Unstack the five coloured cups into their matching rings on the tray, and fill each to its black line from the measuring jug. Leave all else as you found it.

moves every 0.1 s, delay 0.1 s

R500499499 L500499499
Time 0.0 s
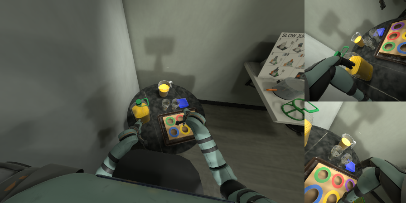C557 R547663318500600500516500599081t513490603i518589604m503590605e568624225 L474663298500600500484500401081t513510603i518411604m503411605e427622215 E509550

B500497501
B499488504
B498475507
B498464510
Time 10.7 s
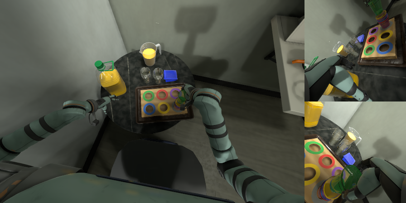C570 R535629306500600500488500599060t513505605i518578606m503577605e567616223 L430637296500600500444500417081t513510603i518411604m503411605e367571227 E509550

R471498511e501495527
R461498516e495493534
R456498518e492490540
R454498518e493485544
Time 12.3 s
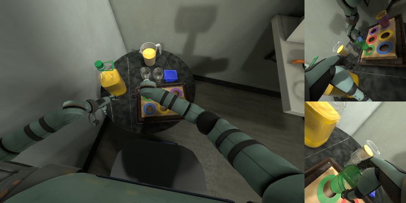C570 R481651328501600500488500599060t513505605i518578606m503577605e546598264 L431637295500600500444500417081t513510603i518411604m503411605e367571227 E509550

R501520499
R501515499t500507500
R500508499t500503500i500499500m500498500
R500502499t500499500i500501500m500501500
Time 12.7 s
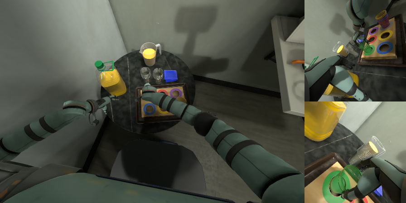C570 R481662328500600500488500599060t513505605i518578606m503577605e543598263 L431637295500600500444500417081t513510603i518411604m503411605e367571227 E509550

R501499499
Rt500499500i500502500m500502500
Rt500498500i500502500m500502500
Rt500496500i500504500m500504500
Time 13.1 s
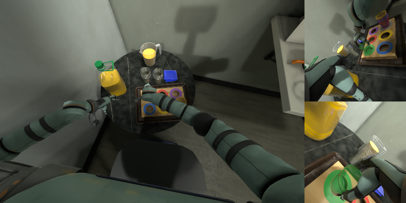C570 R481663328500600500488500599065t513502605i518580606m503579605e543598263 L431637295500600500444500417081t513510603i518411604m503411605e367571227 E509550

Rt500491500i500507499m500507500
hold
Ri500502500
hold
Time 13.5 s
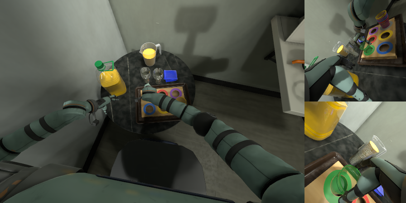C570 R481663328500600500488500599080t513494605i518587605m503585605e543598263 L431637295500600500444500417081t513510603i518411604m503411605e367571227 E509550

hold
Ri500499500
hold
hold
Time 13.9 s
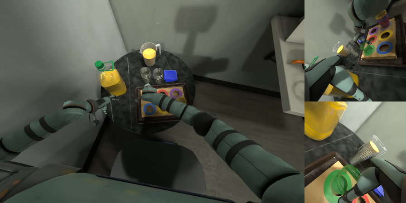C570 R481663328500600500488500599080t513493604i518584606m503586605e543598263 L431637295500600500444500417081t513510603i518411604m503411605e367571227 E509550

R501489499
R501477499
R501466499e510499503
R505460497t500499500i500504499m500501500e513500503
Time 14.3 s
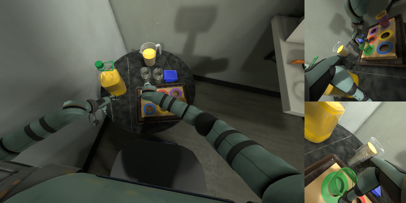C570 R481656328500600500488500599078t513493604i518582606m503586605e545599263 L431637295500600500444500417081t513510603i518411604m503411605e367571227 E509550

R521469491e526507495
R537484484e538512487
R546494481e543512482
R548499480e544509479
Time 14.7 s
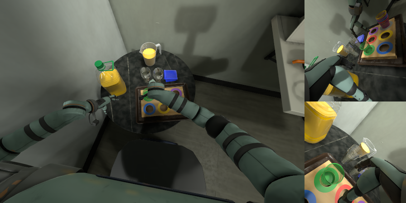C570 R492646323500600500488500599081t513492604i518586605m503586605e556601260 L431637295500600500444500417081t513510603i518411604m503411605e367571227 E509550

R548501480e544506478
R548501480e544503478
R549502480e543499477
R548502480e542495476
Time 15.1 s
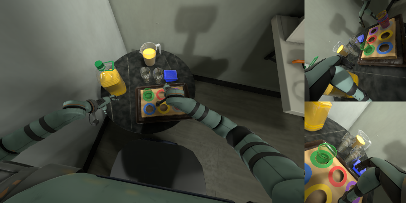C570 R513646315500600500488500599081t513492604i518586605m503586605e576604251 L430637295500600500444500417081t513510603i518411604m503411605e367571227 E509550

R545501481e539492477
R540501483e534490480
R530501487e525491485
R520500492e516493491
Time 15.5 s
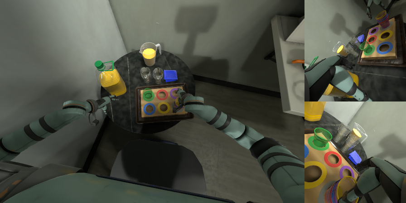C570 R532647308500600500488500599081t513492604i518586605m503586605e593601240 L430637296500600500444500417081t513510603i518411604m503411605e367571227 E509550

R509499496
hold
hold
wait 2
R500506499
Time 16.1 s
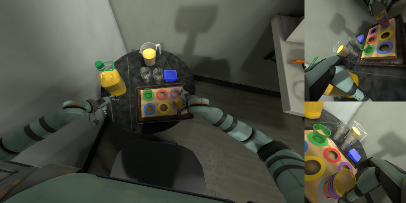C570 R535647306500600500488500599081t513492604i518586605m503586605e597600238 L430637295500600500444500417081t513510603i518411604m503411605e367571227 E509550

R500513499
R500514500
R500511500
R500506499
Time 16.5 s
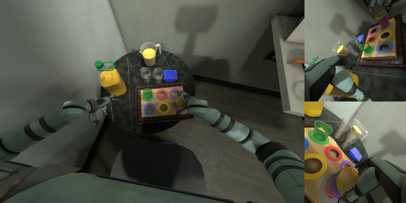C570 R535652306500600500488500599081t513492604i518586605m503586605e596601237 L430637295500600500444500417081t513510603i518411604m503411605e367571227 E509550

hold
hold
Rt500504500i500499500m500497500
Rt500510500i500493500m500492500
Rt500512500i500489500m500488500
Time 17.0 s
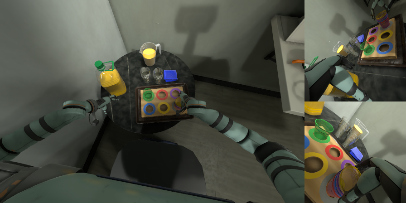C570 R535654306500600500488500599081t513493604i518586605m503586605e596601237 L430637295500600500444500417081t513510603i518411604m503411605e367571227 E509550

Rt500504500i500495500m500499500
Rt500505500i500498500m500498500
Rt500509501i500496501m500499500
R501497499t500511501i500494501m500496500
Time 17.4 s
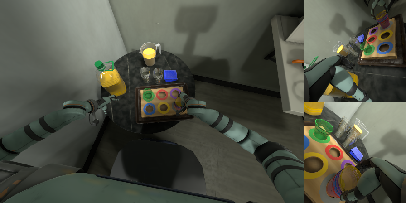C570 R535654306500600500488500599065t513502604i518579605m503579605e596601237 L430637295500600500444500417081t513510603i518411604m503411605e367571227 E509550

R501491499i500493501
R500483499t501510500i500491500m500495500
R500475500
R501469500e505493507
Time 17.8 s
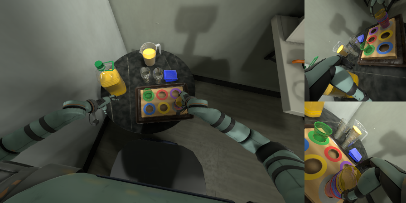C570 R535649306500600500488500599061t513504605i518577606m503577606e597601237 L430637295500600500444500417081t513510603i518411604m503411605e367571227 E509550

R501466499e505492509
R500465499e504494508
R500473500e502496507
R500482500e501497506
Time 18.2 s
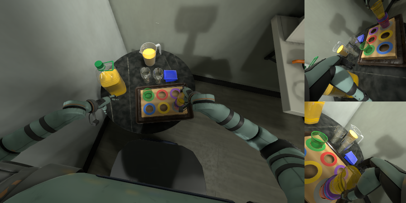C570 R535635306500600500488500599061t513504605i518577605m503577606e599598239 L430637296500600500444500417081t513510603i518411604m503411605e367571227 E509550

R500490499
hold
hold
hold
R490499499
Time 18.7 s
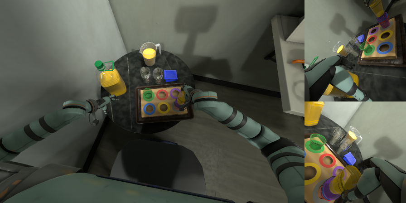C570 R535632306500600500488500599061t513504605i518577605m503577606e599597241 L430637295500600500444500417081t513510603i518411604m503411605e367571227 E509550

R478499498
R466499496
R457499496
R454502496e461513512
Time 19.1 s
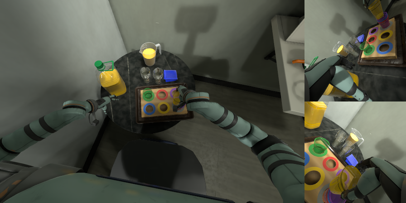C570 R526632305500600500488500599061t513504605i518577605m503577606e591601243 L430637295500600500444500417081t513510603i518411604m503411605e366571227 E509550

R458508495e465510510
R475524496e482506503
R492540498e497502498
R500544499e502501497
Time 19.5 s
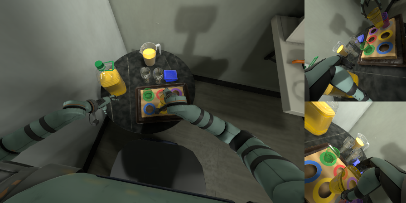C570 R509638304501600500488500599061t513504605i518577605m503577606e578606247 L430637295500600500444500417081t513510603i518411604m503411605e367571227 E509550

R502542499e501501497
R502533499e499501498
R501523499e498500500
R501517499e498501500
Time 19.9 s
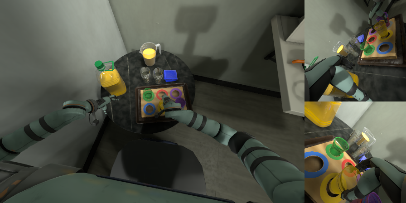C570 R509656304500600500488500599060t513504605i518577605m503577606e578607245 L430637295500600500444500417081t513510603i518411604m503411605e367571227 E509550

R501513499t500508500i499495501m500498500e498501500
R501507500t500503500i500498500m500499500e499500501
Rt500499500i500501500m500501500
R500498499t500499500m500501500
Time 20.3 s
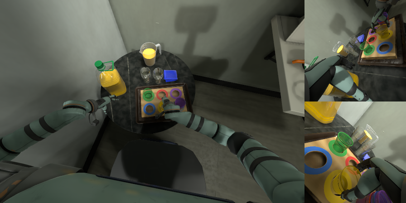C570 R509663304500600500488500599061t513503605i518577606m503577606e577607245 L430637295500600500444500417081t513510603i518411604m503411605e367571227 E509550

R500498499t500498500i500502500m500502500
Rt500498500i500502500m500503500
Rt500494500i500506500m500506500
Rt500492500m500507500
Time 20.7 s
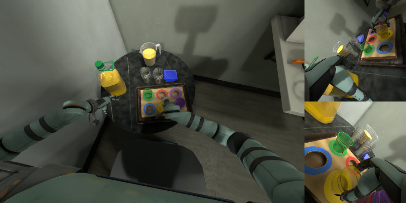C570 R509663304500600500488500599066t513501605i518580605m503579606e577607245 L430637295500600500444500417081t513510603i518411604m503411605e367571227 E509550

Ri500504500
hold
hold
hold
R500489499
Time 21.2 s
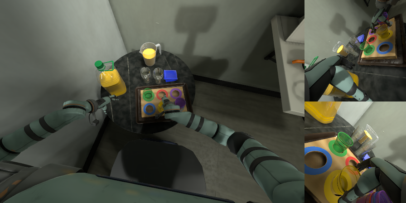C570 R509663304500600500488500599080t513493604i518585605m503586606e577607245 L430637295500600500444500417081t513510603i518411604m503411605e367571227 E509550

R501479499t500499500i500501500m500501500
R506470500
R513465501e514494502
R528477502e525489500
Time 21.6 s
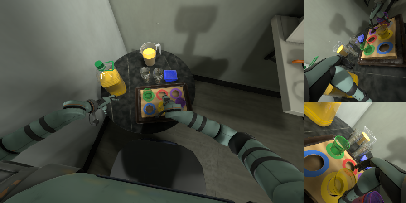C570 R510655304500600500488500599081t513492604i518586605m503586606e579607245 L430637295500600500444500417081t513510603i518411604m503411605e367571227 E509550

R542492503e535486495
R546500502e536484492
R542502502e531484492
R531501502e522487495
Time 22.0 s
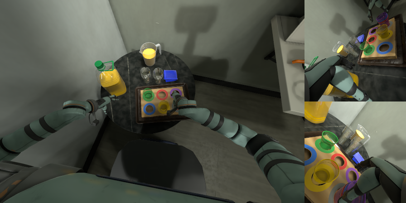C570 R526649305500600500488500599081t513492604i518586605m503586606e592601243 L430637296500600500444500417081t513510603i518411604m503411605e367571227 E509550

R519500501e513492497
R509500500e506496499
R503499500
hold
